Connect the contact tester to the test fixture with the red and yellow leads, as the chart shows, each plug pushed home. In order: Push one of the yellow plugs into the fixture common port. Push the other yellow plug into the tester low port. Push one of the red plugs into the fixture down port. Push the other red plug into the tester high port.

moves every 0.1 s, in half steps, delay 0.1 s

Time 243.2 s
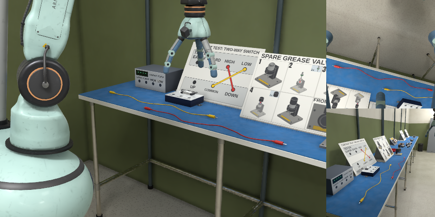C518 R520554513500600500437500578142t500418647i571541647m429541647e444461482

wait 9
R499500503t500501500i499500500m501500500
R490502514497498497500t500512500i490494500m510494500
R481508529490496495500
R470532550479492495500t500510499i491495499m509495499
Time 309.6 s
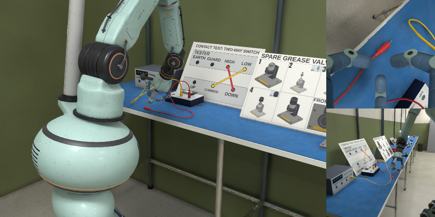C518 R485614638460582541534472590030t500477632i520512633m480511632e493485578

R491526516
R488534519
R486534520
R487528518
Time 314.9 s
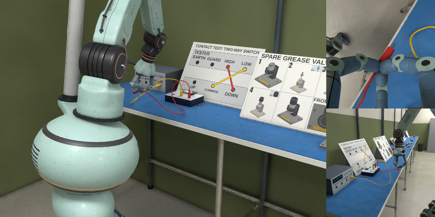C518 R468604643476597507567511574001t500491632i506503630m493506633e475479581

R484506581490530467500
R488512592498532467500t500505497
R491516602507536467500i497499498m507494494
R495518605515536471500t500506496i496498497m508493493
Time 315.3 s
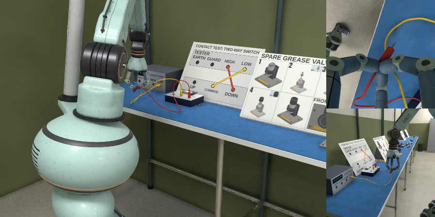C518 R466607662501600507583495555001t500491632i506503630m493506633e466487593

R497520606517536472500m509493493
R502522606522534474500
R504522607526534477500
R506524607529534480500
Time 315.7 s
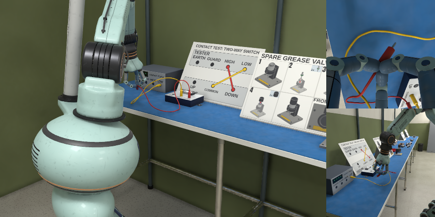C518 R467610683520597516591475534001t500491632i506503630m493506633e459500604

R510526605532532484500
R512526600536532487500
R513528598538532488500
R516526588537528490500
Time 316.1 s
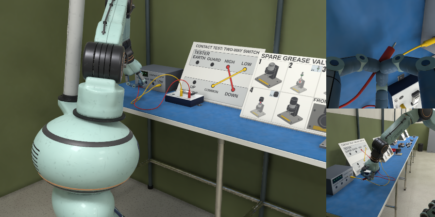C518 R469615706537588530592461503001t500491632i506503630m493506633e453517614

R517524573533524492500
R517520549526518495500
R512514527518512496500
R509508512512506498500
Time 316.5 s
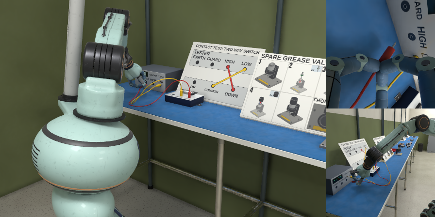C518 R473620720547578541588458478001t500491632i506503630m493506633e451530618

Rt500505497i497499498m507493494
Ri498499499m506494495
hold
hold
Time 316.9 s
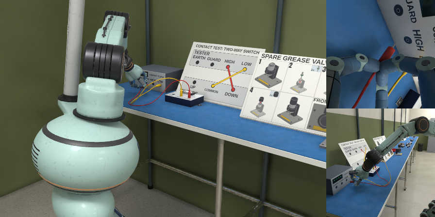C518 R473620721548577542588458477001t500491633i507503630m493506633e451530618

hold
R503500501503506501500
R503500501504510505500
R503500501507512506500
R505498502509514507500
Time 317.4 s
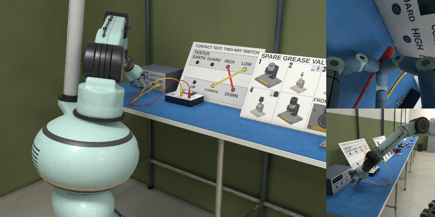C518 R473620721548577542587461470001t500491633i507503630m493506633e451531618

R505498502509516507500
R503498501509514507500
R503500501509512507500
R503498501507510506500
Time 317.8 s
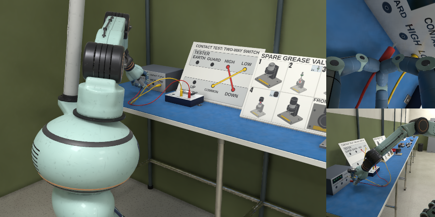C518 R474620721548577542586469459001t500491633i507503630m493506633e451531618

R503500501503506503500
hold
R500500500
hold
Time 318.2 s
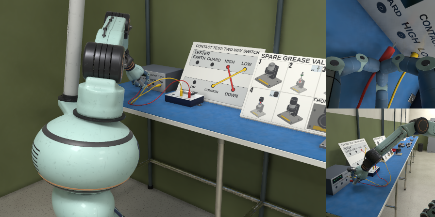C518 R475620721548577542585471456001t500491633i507503630m493506633e451531618

hold
R500496506
R502492512
R505490513
R506492511
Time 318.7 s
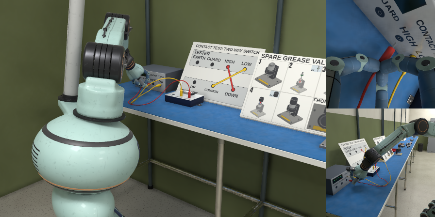C518 R475618723548577542585471456001t500491633i507503630m493506633e451533619

R507502506
R510510503
R511512502
R510510503
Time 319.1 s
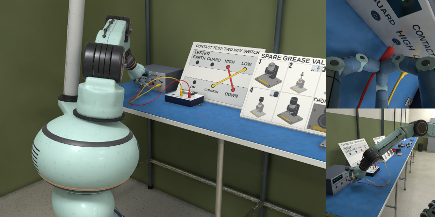C518 R477619724548577542585471456001t500491633i507503630m493506633e452535619

R506504504
R505498507
R505498507
R505498507i497499499m507494494
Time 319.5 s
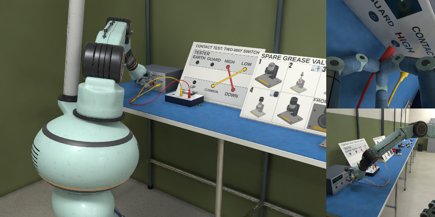C518 R478619725548577542585470456001t500491633i506503630m493506633e452537619

R505498507t500506496i496499498m508493493
R504500505t500507496i495498497m509493493
hold
hold
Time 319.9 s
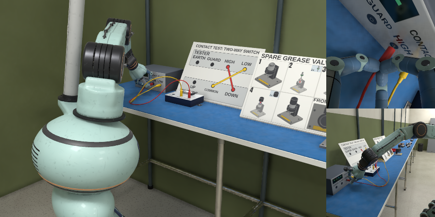C518 R478619726549577542585470456001t500491633i506503630m493506633e452537619

R503500501502500499500
R507500506510498492500
R508500510518496487500
R508500510521496483500
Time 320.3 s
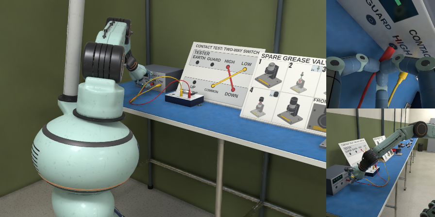C518 R478619726552571548584469455001t500491633i506503630m493506633e452536619

R511500511520498484500
R511498513513498489500
R511498513
R511498511502500499500
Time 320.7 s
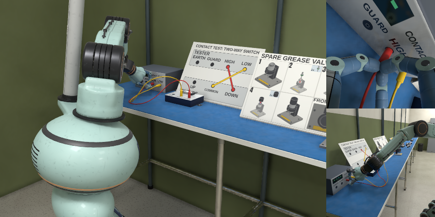C518 R479619727556562554582466454001t500491632i506503630m493506633e451535619

R513498512
hold
R514498514
hold
R516498513
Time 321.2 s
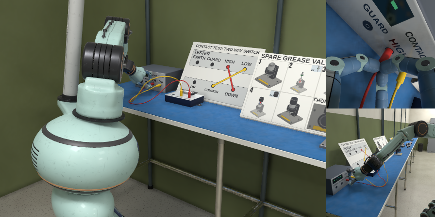C518 R479619727556563554582467454001t500491632i506503629m493506633e451536619

hold
hold
R503500501
R502500499
R500500496
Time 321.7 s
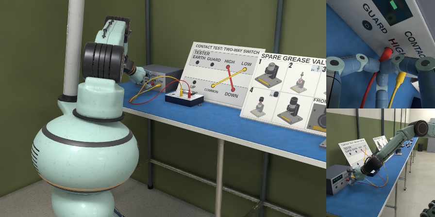C518 R479619727556562555582467454001t500491632i506503630m493507633e451535619

R497498493
Rt500506496i496498497m508493493
Rt500507496i495498497m509492493
Rm509492492
Rt500507495i495497496
Rt500507495
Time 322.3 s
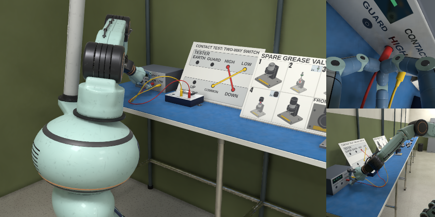C518 R479619727556562554582467453001t500492633i506503631m494507634e451534619

Rt500502497i499500498m504495494
R497498497t500492500i507505501m494500497
Rt500486500i513508502m487504499
Rt500486501m486506500
Rt500492500m490505501
Rm496502500
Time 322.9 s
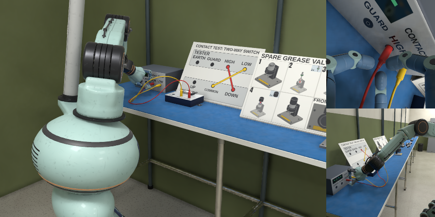C518 R478619726556562555582467453026t500478633i518510632m482510632e451533619

hold
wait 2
R500498500
R500496500
R497494499
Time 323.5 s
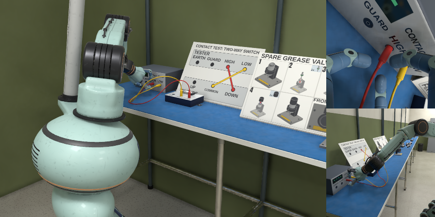C518 R479619726556562554582467453030t500477633i519511633m480511632e451533619

R493490494
R489484489498500501500
R484474485496502501500
R478464481496502500500
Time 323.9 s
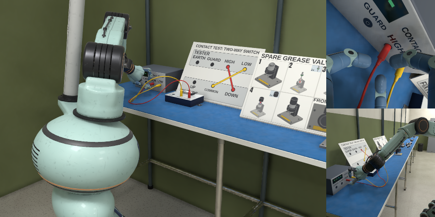C518 R477616724556563554582467453030t500477633i519511633m480511632e450529618

R478442481
R480424482498500501500
R486430486
R492452490
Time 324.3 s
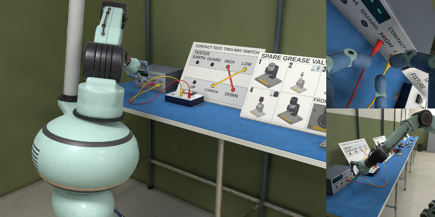C518 R472602720556564553582466454030t500477633i519511633m480511632e449516613

R497476497
hold
hold
R500500500
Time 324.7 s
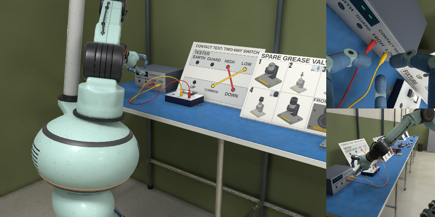C518 R472598720556564552582466454030t500477633i519511633m480511632e449514613

R499496498
R500476494
R499450487502500499500
R495418470
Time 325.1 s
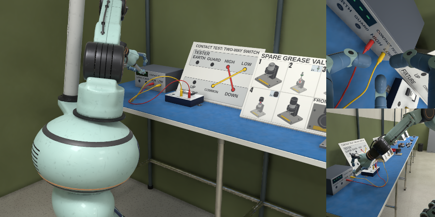C518 R471590717556563553582466454030t500477633i519511633m480511632e449510610

R493398453498500501500
R493396447
R494410451
R495436463
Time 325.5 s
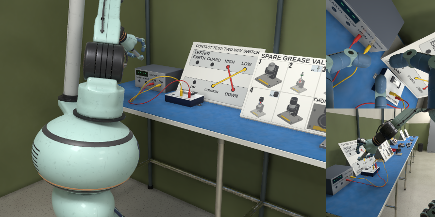C518 R470571708556564553582466454030t500477633i519511633m480511632e450492599

R498458477
R498480490
hold
R500498500
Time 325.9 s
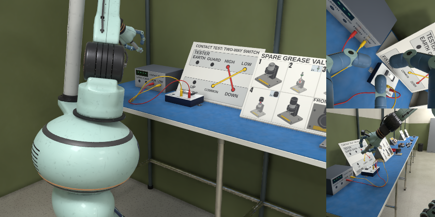C518 R469566705556564553582466454030t500477633i519511633m480511632e450488595

hold
hold
hold
hold
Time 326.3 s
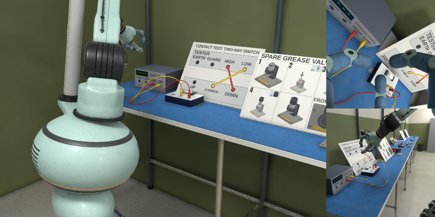C518 R469565705556564552582466454030t500477633i519511633m480511632e451488595

hold
hold
hold
hold
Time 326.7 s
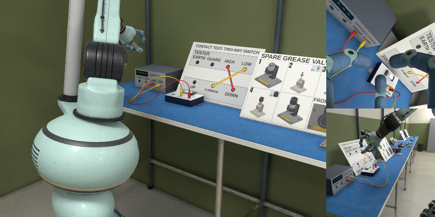C518 R469565705556564552582466454030t500477633i519511633m480511632e450488595

done
